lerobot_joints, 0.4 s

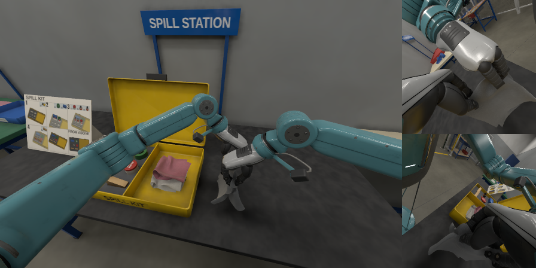R joints 94 37 -84 112 99 -60 -17, 416 -37 170, -1 -1 -100, 1 100 -1, 0, tips 16 35 124, 22 51 124, 5 49 126. L joints 81 14 -63 83 87 -77 -28, 497 -35 170, 0 0 -100, 1 100 0, 0, tips 16 -35 125, 20 -50 125, 3 -46 125. Torso joints 281. Base. Camera 164 17 530, 79 14 -60, 17 -98 0
{"right_j1.pos": 94.2, "right_j2.pos": 37.3, "right_j3.pos": -83.6, "right_j4.pos": 111.8, "right_j5.pos": 99.3, "right_j6.pos": -59.9, "right_j7.pos": -17.4, "right_grip.pos": 0, "right_thumb_x.pos": 16.2, "right_thumb_y.pos": 35.3, "right_thumb_z.pos": 124.4, "right_index_x.pos": 21.8, "right_index_y.pos": 51.1, "right_index_z.pos": 124.2, "right_middle_x.pos": 4.5, "right_middle_y.pos": 49.1, "right_middle_z.pos": 126.2, "left_j1.pos": 81.1, "left_j2.pos": 14.0, "left_j3.pos": -63.1, "left_j4.pos": 82.9, "left_j5.pos": 87.0, "left_j6.pos": -76.5, "left_j7.pos": -28.2, "left_grip.pos": 0, "left_thumb_x.pos": 16.2, "left_thumb_y.pos": -34.8, "left_thumb_z.pos": 124.7, "left_index_x.pos": 20.4, "left_index_y.pos": -50.2, "left_index_z.pos": 125.2, "left_middle_x.pos": 2.5, "left_middle_y.pos": -46.1, "left_middle_z.pos": 124.8, "t1.pos": 280.8, "forward.pos": 0.0, "left.pos": 0.0, "turn_left.pos": 0.0}

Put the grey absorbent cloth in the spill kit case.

{"right_j1.pos": 94.1, "right_j2.pos": 37.6, "right_j3.pos": -83.5, "right_j4.pos": 112.0, "right_j5.pos": 99.4, "right_j6.pos": -59.8, "right_j7.pos": -17.6, "right_grip.pos": 0, "right_thumb_x.pos": 18.9, "right_thumb_y.pos": 68.3, "right_thumb_z.pos": 109.1, "right_index_x.pos": 19.1, "right_index_y.pos": 33.3, "right_index_z.pos": 115.0, "right_middle_x.pos": 5.1, "right_middle_y.pos": 35.7, "right_middle_z.pos": 118.7, "left_j1.pos": 81.2, "left_j2.pos": 13.7, "left_j3.pos": -63.2, "left_j4.pos": 82.7, "left_j5.pos": 86.9, "left_j6.pos": -76.5, "left_j7.pos": -28.0, "left_grip.pos": 0, "left_thumb_x.pos": 19.6, "left_thumb_y.pos": -68.7, "left_thumb_z.pos": 109.2, "left_index_x.pos": 18.8, "left_index_y.pos": -29.7, "left_index_z.pos": 114.8, "left_middle_x.pos": 5.4, "left_middle_y.pos": -37.0, "left_middle_z.pos": 119.4, "t1.pos": 280.8, "forward.pos": 5.7, "left.pos": 48.4, "turn_left.pos": 0.0}
